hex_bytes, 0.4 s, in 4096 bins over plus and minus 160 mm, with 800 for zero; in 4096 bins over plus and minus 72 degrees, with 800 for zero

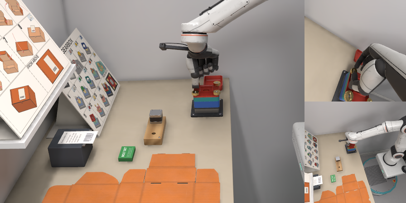R 98 795 1717, 0 100 4, 22 -4 97, 6, tips 24 46 154, 25 85 156, 9 61 102, -14 58 91, -30 56 82. Base. Camera 1677, -4 44 90, 100 9 0

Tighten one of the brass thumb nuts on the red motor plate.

8057E78068007DFB03FFF80F81E7FD80C7D77F88028027D680180B7DE8078107E6800800800
